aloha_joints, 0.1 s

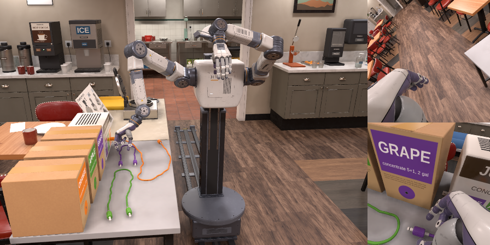R joints -34 132 -26 121 21 -46 -162, 425 -557 84, 50 1 -87, 3 -100 0, 22, tips 15 21 124, 15 73 126, 7 43 74, -10 41 66, -21 39 60. L joints 124 2 -81 75 -95 98 -107, 516 -98 474, 0 0 -100, -100 0 0, 96, tips 15 12 123, 21 -106 124, 4 -106 125, -13 -107 122, -28 -104 102. Torso joints 674. Base. Camera 1918 -373 739, -94 8 -33, 9 100 0
[2.170, 0.028, -1.415, 1.317, -1.655, 1.708, -1.862, 1.00, 0.015, 0.012, 0.123, 0.021, -0.106, 0.124, 0.004, -0.106, 0.125, -0.013, -0.107, 0.122, -0.028, -0.104, 0.102, -0.597, 2.309, -0.454, 2.118, 0.375, -0.802, -2.823, 0.23, 0.015, 0.021, 0.124, 0.015, 0.073, 0.126, 0.007, 0.043, 0.074, -0.010, 0.041, 0.066, -0.021, 0.039, 0.060, 0.674, 0.000, 0.000, 0.000]

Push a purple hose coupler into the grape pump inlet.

[2.171, 0.028, -1.415, 1.319, -1.655, 1.709, -1.860, 1.00, 0.015, 0.012, 0.123, 0.021, -0.106, 0.124, 0.004, -0.106, 0.125, -0.013, -0.107, 0.122, -0.028, -0.104, 0.102, -0.657, 2.293, -0.451, 2.039, 0.289, -0.740, -2.785, 0.23, 0.015, 0.021, 0.124, 0.015, 0.073, 0.126, 0.007, 0.044, 0.074, -0.010, 0.041, 0.066, -0.021, 0.039, 0.060, 0.674, 0.000, 0.000, 0.000]
